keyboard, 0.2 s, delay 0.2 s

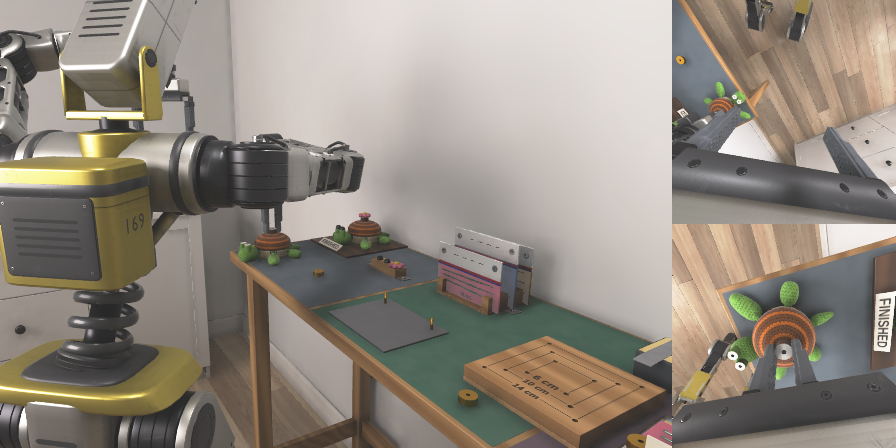R -165 309 1239, 0 100 1, 88 0 48, 21. L -386 66 1132, 0 100 0, -99 0 17, 110. Base. Camera 383, 0 23 97, 100 0 0

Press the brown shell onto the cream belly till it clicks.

R> r1 z13
